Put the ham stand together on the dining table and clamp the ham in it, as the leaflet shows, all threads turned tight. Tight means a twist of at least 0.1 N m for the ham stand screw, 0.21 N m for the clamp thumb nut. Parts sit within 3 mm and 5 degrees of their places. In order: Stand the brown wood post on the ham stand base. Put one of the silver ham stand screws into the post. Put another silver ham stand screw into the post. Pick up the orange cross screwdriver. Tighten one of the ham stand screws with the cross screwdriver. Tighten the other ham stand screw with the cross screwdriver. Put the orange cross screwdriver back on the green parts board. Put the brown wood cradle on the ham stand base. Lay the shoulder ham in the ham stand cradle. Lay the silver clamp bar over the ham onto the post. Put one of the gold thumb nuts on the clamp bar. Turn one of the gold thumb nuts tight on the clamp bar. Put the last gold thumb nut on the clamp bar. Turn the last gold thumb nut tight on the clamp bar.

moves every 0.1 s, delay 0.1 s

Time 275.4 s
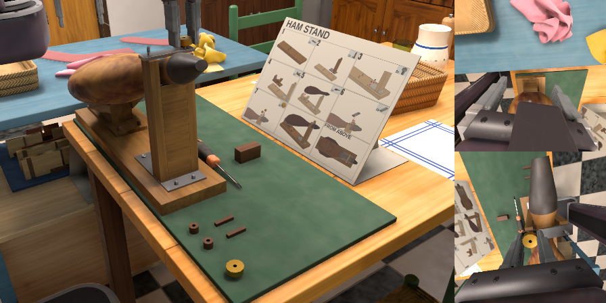C530 R480559454500600500407500462029e447444434 L400577560500600500594500533094e388454538

R499499499499560500500
R499499499500559500500
R499499499500559500500
R499499499500559500500
R499499499500559500500
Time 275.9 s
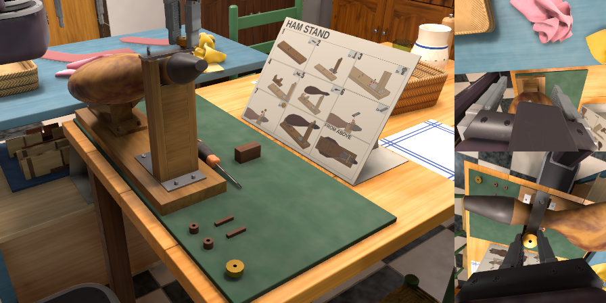C530 R480559454500600500426500567029e448444434 L400577560500600500594500533094e388454538

R499499499500560499500
R499499499500559499500
R499499499500559500500
R499499499499559500500
R499499499499559500500
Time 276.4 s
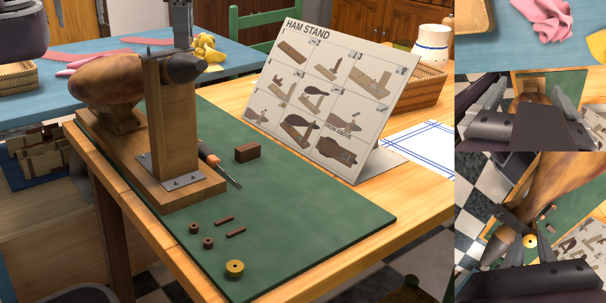C530 R480559454500600500528500596029e448444434 L400577560500600500594500533094e388454538

R499499499500559500500
R499499499500559500500
R499499499500559500500
R499499499499559500500
R499499499499560500500
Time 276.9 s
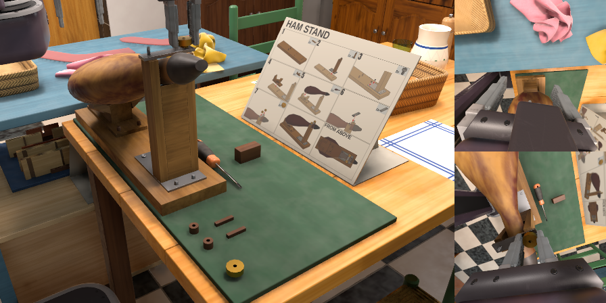C530 R480559454500600500600500506029e448444434 L400577560500600500594500533094e388454538

R499499499500559500500
R499499499500559500500
R499499499500555500500
R499499499500535500500
hold
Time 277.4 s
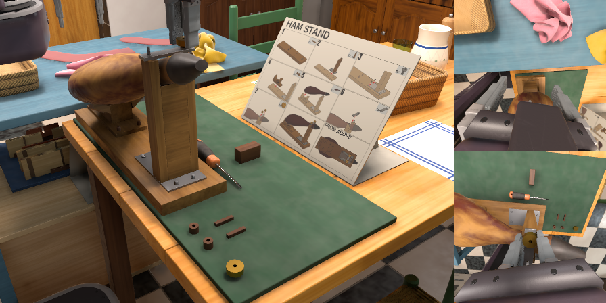C530 R480559454500600501569500428029e448444434 L400577560500600500594500533094e388454538

hold
hold
R499498499500500500510
R499498499500500500509
hold
hold
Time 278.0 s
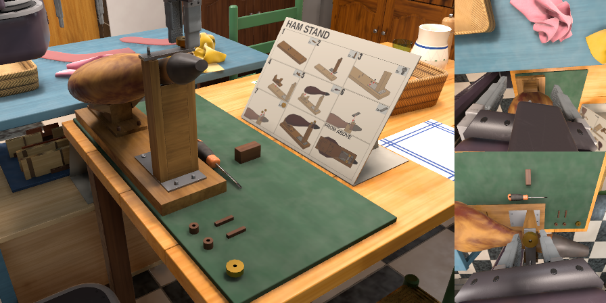C530 R480559454500600501569500428038e447444434 L400577560500600500594500533094e388454538

R500500499500487500500
R500500499500463500500
R499500499500446500500
R499499499500442500500
R499499499500441500500
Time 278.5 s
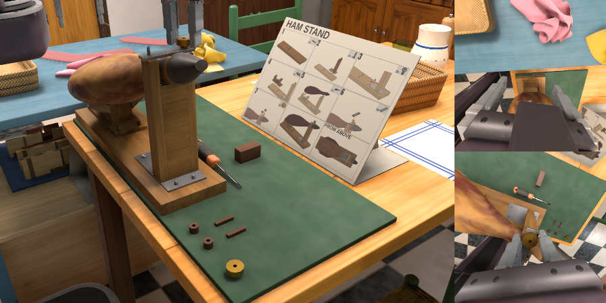C530 R480559454500600500599500489038e448444434 L400577560500600500594500533094e388454538

R499499499501441500500
R499499499501441501500
R500499499500441501500
R500500499500440500500
R499500499500441500500
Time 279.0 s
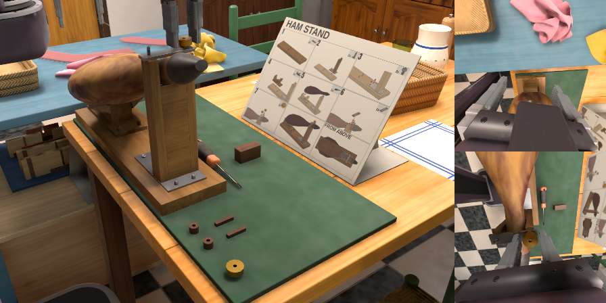C530 R480559454500600500563500578038e448444434 L400577560500600500594500533094e388454538

R499499499500441500500
R499499499500441500500
R499499499500441501500
R499499499500441501500
R500499499501441500500
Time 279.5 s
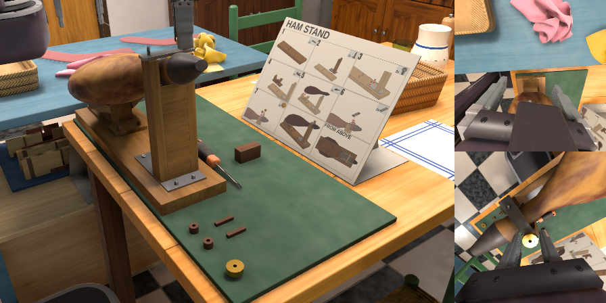C530 R480559454499600499457500590038e448444434 L400577560500600500594500533094e388454538

R500500499501441500500
R499500499500441500500
R499499499500441500500
R499499499500441500500
R499499499500441500500
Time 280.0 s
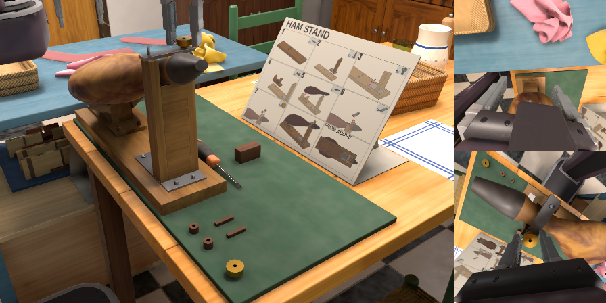C530 R480559454500600500400500501038e448444434 L400577560500600500594500533094e388454538

R499499499500441500500
R500499499500441500500
R500500499500441500500
R499500498500440500500
R499499498501440500500
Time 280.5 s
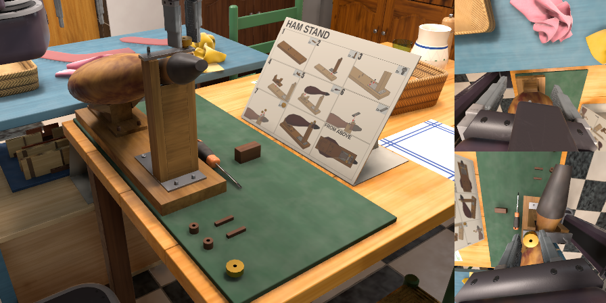C530 R480559454500600499455500411038e448444434 L400577560500600500594500533094e388454538

R499499499501441500500
R499499499500455500500
R499499499500478500500
R500499499500495500462
hold
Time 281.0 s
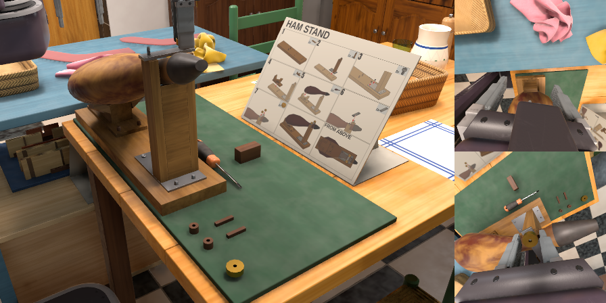C530 R480559454500600500529500404029e448444434 L400577560500600500594500533094e388454538

R499500499
hold
hold
hold
R499500499500513500500
R499500499500537500500
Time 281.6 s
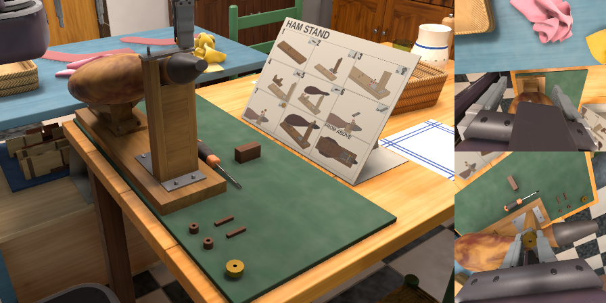C530 R480559454500600500521500402028e448444434 L400577560500600500594500533094e388454538

R499500499500554500500
R499500499500559500500
R499500499500559500500
R499500499500558500500
R499500499500559500500
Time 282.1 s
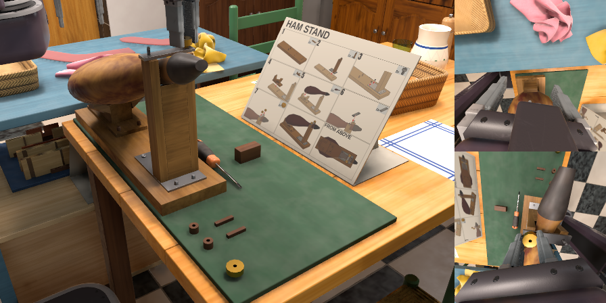C530 R480559454500600500425500434028e448444434 L400577560500600500594500533094e388454538

R499500499499560500500
R499500499499559500500
R499499499500558499500
R499499499500559499500
R499499499500559500500
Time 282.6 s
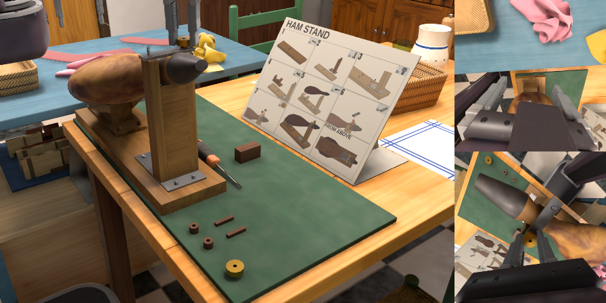C530 R480559454500600500408500539028e448444434 L400577560500600500594500533094e388454538

R499499499500559500500
R499499499500559500500
R499499499500559500500
R499499499500559500500
R499499499499560500500
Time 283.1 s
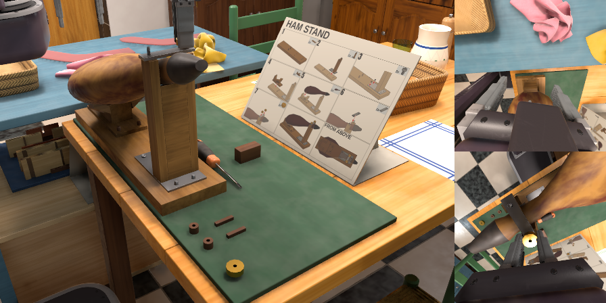C530 R480559454499600500495500600028e448444434 L400577560500600500594500533094e388454538

R499499499499559500500
R499499499500559500500
R499499499500559500500
R499499499500560500500
R499499499499559500500
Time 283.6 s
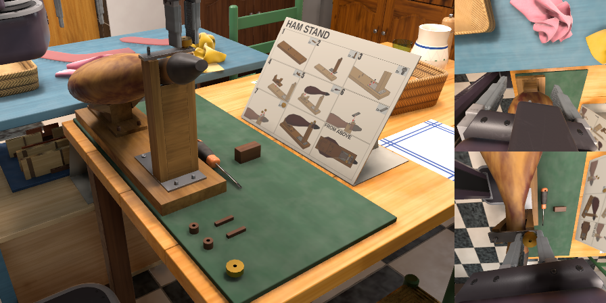C530 R480559454500600501593500538028e448444434 L400577560500600500594500533094e388454538

R499499499499559500500
R499499499500559499500
R499499499500559499500
R499499499500559500500
R500499500500546500500
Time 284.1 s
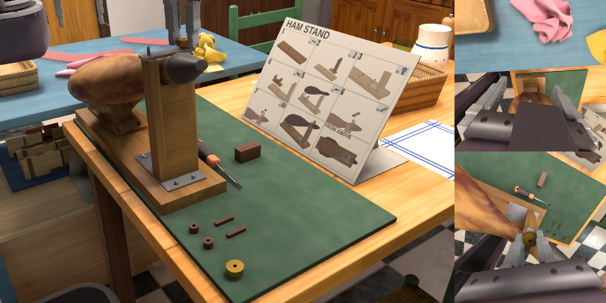C530 R480559454500600500576500436027e448444434 L400577560500600500594500533094e388454538

R500499500500522500500
hold
hold
R500499499500500500511
hold
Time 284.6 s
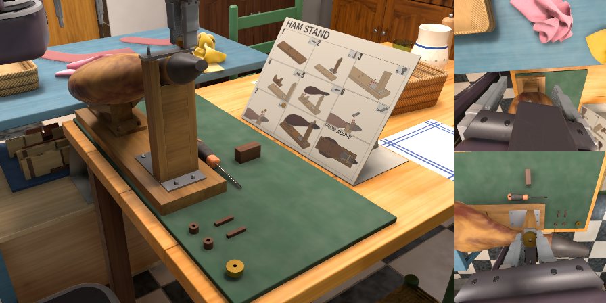C530 R480559454500600500569500428038e448444434 L400577560500600500594500533094e388454538

hold
hold
R499499499500496500500
R498499499500475500500
R499499499500453500500
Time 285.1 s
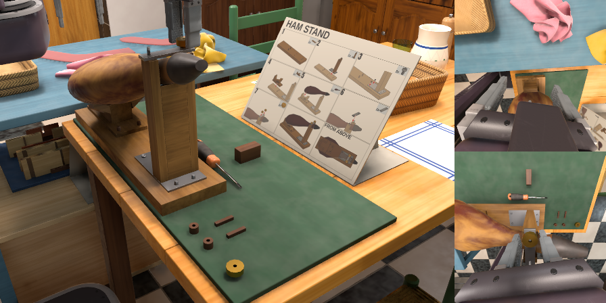C530 R480559454500600500585500448038e448444434 L400577560500600500594500533094e388454538

R499500499500443500500
R499500499501441500500
R499499499501441501500
R500499499500441500500
R500499499500441500500
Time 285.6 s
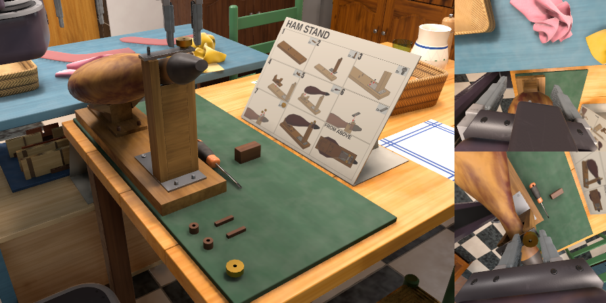C530 R480559454500600500585500553038e448444434 L400577560500600500594500533094e388454538

R499499499500441500500
R499499499500441501500
R499500499500441501500
R499500499500441500500
R499499499501441500500
